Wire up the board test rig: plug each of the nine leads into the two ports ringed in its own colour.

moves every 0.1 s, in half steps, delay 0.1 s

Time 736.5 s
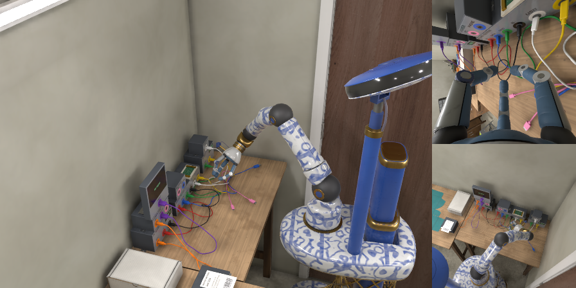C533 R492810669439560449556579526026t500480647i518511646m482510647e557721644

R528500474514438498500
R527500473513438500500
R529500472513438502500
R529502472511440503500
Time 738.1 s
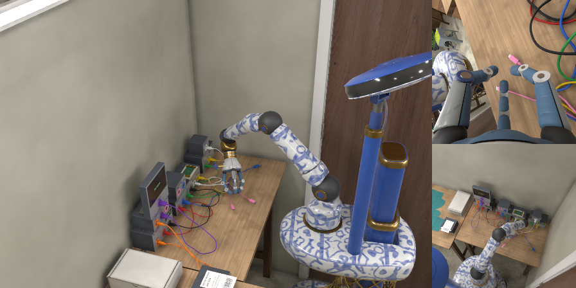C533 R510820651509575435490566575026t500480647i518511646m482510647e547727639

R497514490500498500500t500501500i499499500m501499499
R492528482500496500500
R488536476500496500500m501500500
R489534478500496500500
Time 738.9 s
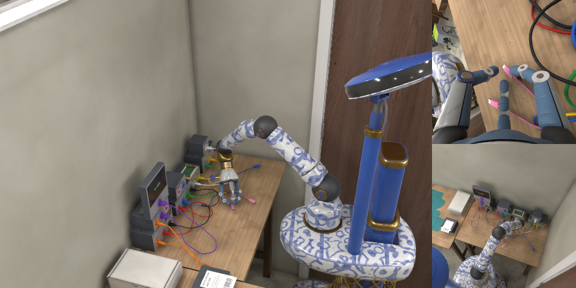C533 R507830644512575435486566574024t500481647i517510646m483510647e542731639

R501518496
R500512500
R500508500m500501500
hold
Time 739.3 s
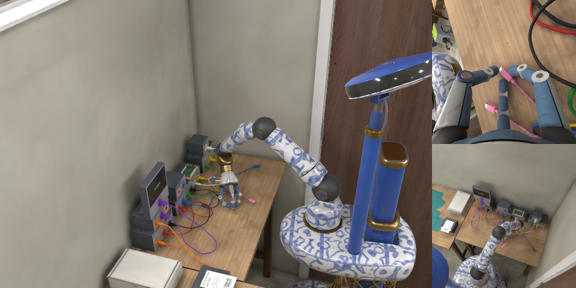C533 R507833643512575435486566574022t500481647i517508646m483507646e541733639

Ri501503501m500504501
Ri501504502
Rt500503500i499502501m502503501
R499502498t500502499i498501500m502502500
R499500498t500504498i495500498m505500498
Rt500504498i495499498m505499498
R502502499t500503499i497499499m504499499
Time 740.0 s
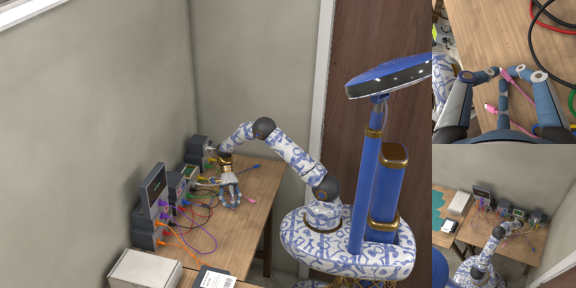C533 R507834643512575435486566574017t500483646i514507645m485507645e541733639

Ri498499500
hold
hold
R500502500i497500499
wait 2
R500500500
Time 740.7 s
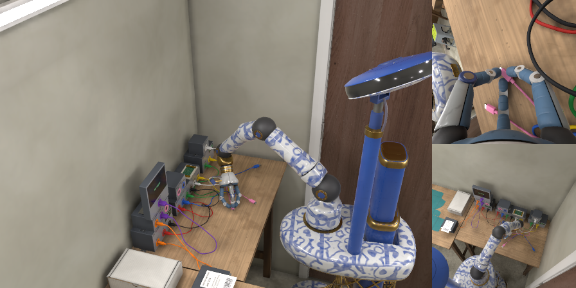C533 R507834643512575435486566574012t500486645i513506645m487505645e541733639

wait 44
R500502500
hold
hold
hold
R500498500
R500492500
R500486500
R501482502m503500499
R499476504
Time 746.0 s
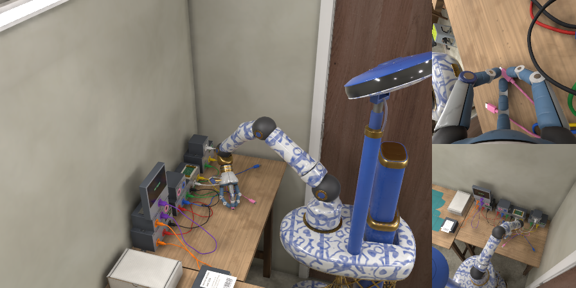C533 R507833643512575435486566574013t500486645i513506645m487506645e541732639

R500472506
R499476504t500501500
R499484503500498500500
hold
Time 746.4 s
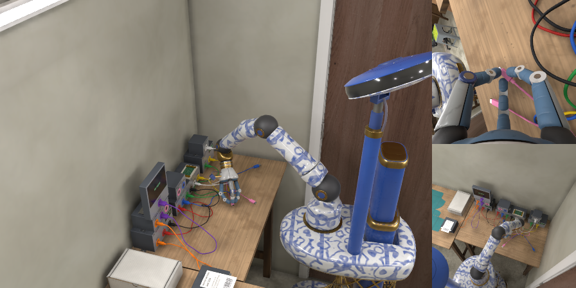C533 R507828644512575435486566574012t500486645i513506645m487506645e543730638

R500496500
hold
hold
hold
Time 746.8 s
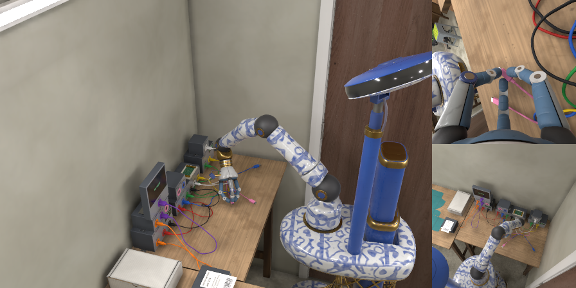C533 R507827644513575436486566574012t500487645i513506645m487506645e543730638

hold
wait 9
R498492492500506500500
R495484483500510500500
R490478469500520500500
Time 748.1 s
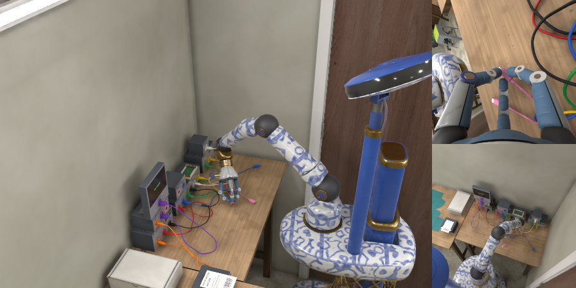C533 R506826643511575435488566574012t500487645i513506645m487506645e543729638

R486478456500528500500
R482478443500534500500
R479480435500538500500
R479484440497542499500
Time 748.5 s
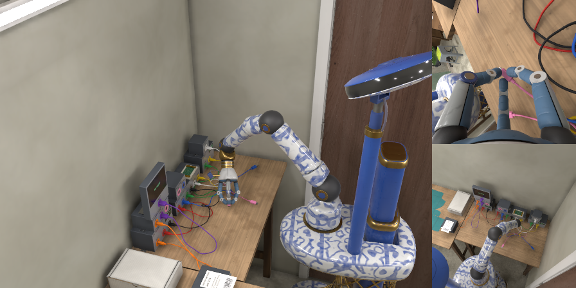C533 R503822634498576435503565576012t500487645i513506645m487506645e547722632

R479484446498542501500
R479486460500542500500
R478488471500542500500
R478490484498542501500
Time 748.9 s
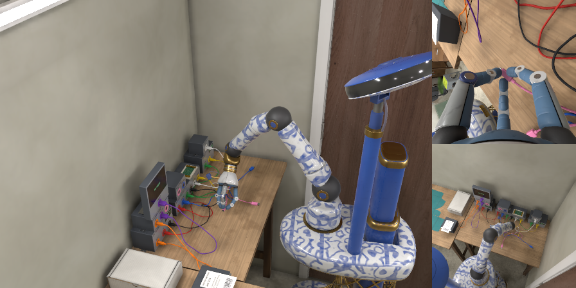C533 R498819624480575437523566572012t500487645i513506645m487506645e553715625

R479490494498542501500
R480492502498542501500
R480492509500540500500
R478492517501540502500
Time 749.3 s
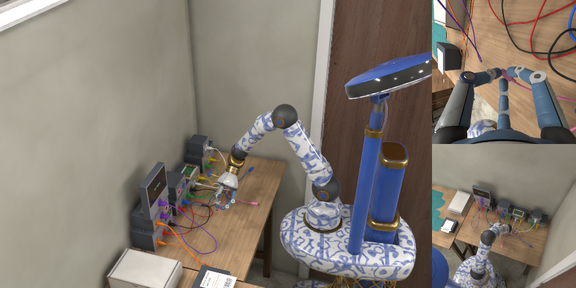C533 R492817623460574447545567559012t500487645i513506645m487507645e558710622

R479494521501542502500
R479494528501542502500
R479496532500542500500
R477496534498542501500
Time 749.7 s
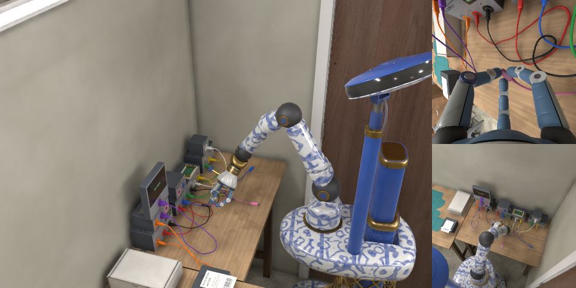C533 R487816628446574461560567544012t500487645i513506645m487507645e562708620

R478496536501542502500
R478496536501542502500
R476498537500542500500
R474500538500542500500
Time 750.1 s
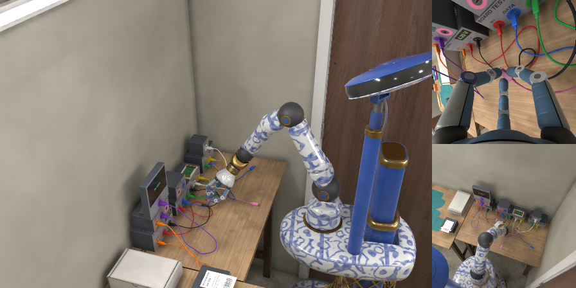C533 R482815636436573478570568523012t500487645i513506645m487507645e563707618

R474502538501542502500e489502487
R472504538501542502500
R468508539500542500500
R461516544498542501500
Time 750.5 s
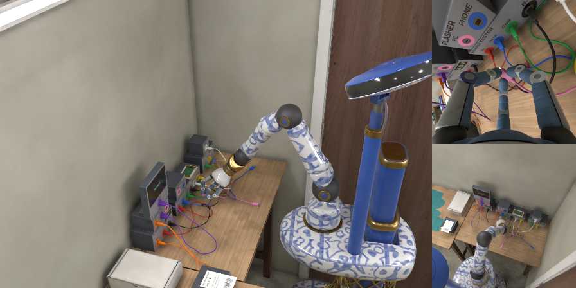C533 R477816645432573498573568501012t500487645i513506645m487506645e562707616

R458522545498540501500
R454528542498532501500
R458528534498524501500
R466524525498516501500
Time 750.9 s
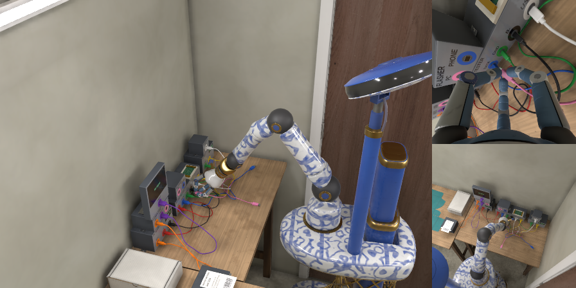C533 R468821654433573514571568481012t500487645i513506645m487506645e553712616

R472520517500510500500
R480514510
R487508506
R492504502
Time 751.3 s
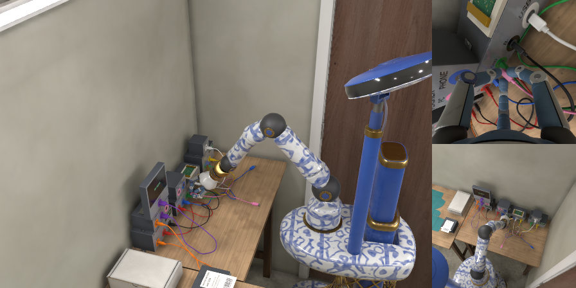C533 R463825658434573517570568476012t500487645i513506645m487506645e547716616

hold
hold
hold
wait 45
R499500503498502501500
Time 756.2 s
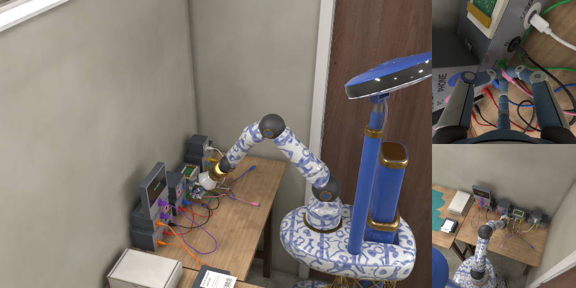C533 R462825658434573517569568477012t500487645i513506645m487506645e546717616

R495504506497502503500
R495506504497500505500
R497508503501500508500
R498508501505500515500
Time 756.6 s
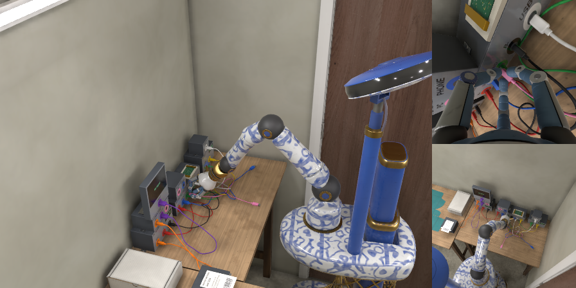C533 R461826659432572517568569475012t500487645i513506645m487506645e545718617

R500508500507502521500t500499500
R503508501507502523500
R503508501507502523500
R503508501507502523500
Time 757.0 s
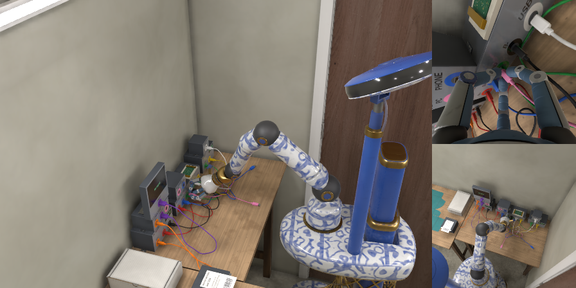C533 R461827659423561520557579478012t500486645i513506645m487506645e540721611

R503508501507502523500
R504506501506502519500
R502504499504500513500
Ri498501500
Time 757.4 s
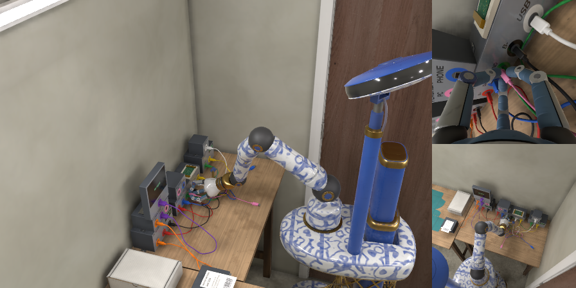C533 R462828659416549523545587481012t500486645i513506645m487505645e535727609

hold
hold
hold
hold
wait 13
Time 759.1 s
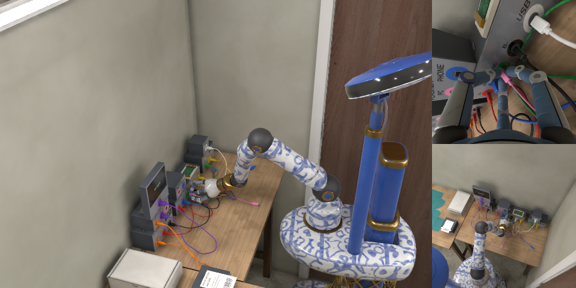C533 R462828659415547523544588481012t500486645i513506645m487505645e534728609

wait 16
Ri498501500m502502500
Rt500498501i501502500m500503501
Rt500495502i503503502m497504502
R498502501t500495502i504504502m497505502
Rm497504501
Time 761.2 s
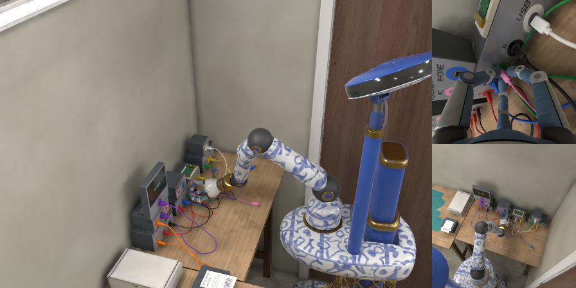C533 R462828659415547523544588481015t500484646i514507645m486506646e534728609

hold
Ri502502500
hold
Ri501501500
R504500501m501500500
R510500499
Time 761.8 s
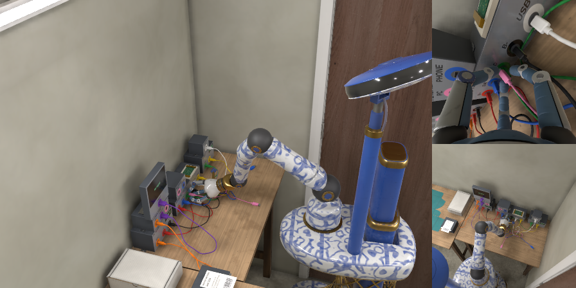C533 R461828659415547523544588482024t500481647i518510647m483510647e534728609

R516500497501496502500i499500500
R520500498501488502500t500501500
R520500498500484500500t500503499i497498499m502498499
R515500500500486500500t500508496i490494495m509494495
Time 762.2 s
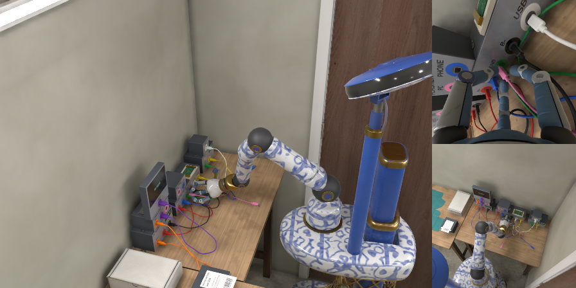C533 R464828658414546520544588483023t500481647i517510647m484510647e534728610

R508500499t500503498i496497498m504497498
Rt500508497i490494495m510494495
Rt500511495i487492492m514492492
Rt500497503i503502503m498502503
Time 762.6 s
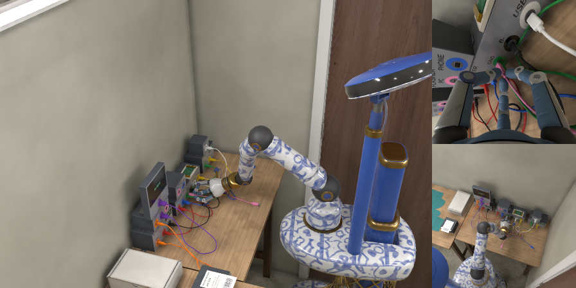C533 R466828658413546515545588486009t500487644i510506644m489506644e535727613

Rt500495503i504503503m497503503
Rt500498501i499501500m502501500
Rt500504498i494497497m505498497
Rt500500501i501501502m499501502
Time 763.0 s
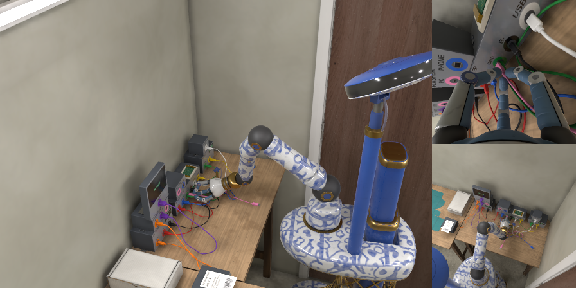C533 R466828658413546515545588486008t500487645i510506645m490505644e535727613

Rt500500502i501501503m499501503
Rt500500503i500500503m500501503
R500500500t500503501i497499501m502499501
Rt500504500i496498500m503499500
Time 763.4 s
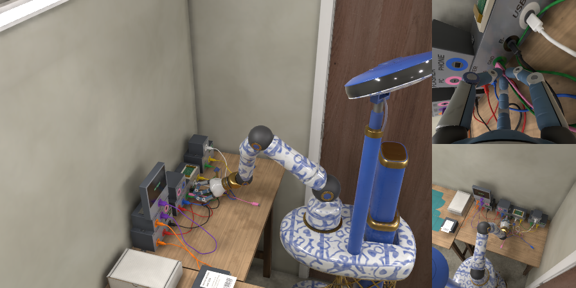C533 R466828658413546515545588486006t500489646i510506647m491505646e535727613

Rt500505500i495497500m504498500
Rt500505500i495497500m505498500
Rt500505500i494497499
Rt500506499i493496498m507497499
